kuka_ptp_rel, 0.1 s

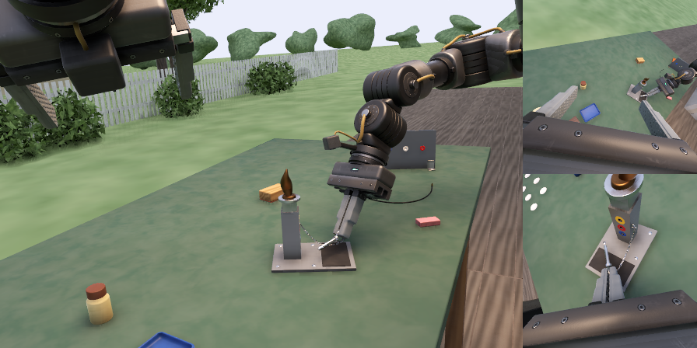R joints 82 11 -96 100 -48 -3 -91, 454 99 43, -6 60 -80, 99 -3 -10, 2. L joints 77 115 -49 128 -51 27 -73, 367 490 330, 70 -39 -59, -41 -91 11, 110. Torso joints 669. Camera -17 627 361, 76 -58 -28, -62 -78 -8

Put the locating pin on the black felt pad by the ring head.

R: PTP_REL {A1 0.51, A2 -0.83, A3 -0.65, A4 -2.91, A5 -0.59, A6 4.41, A7 -3.75}
R: GRIP(0.0)
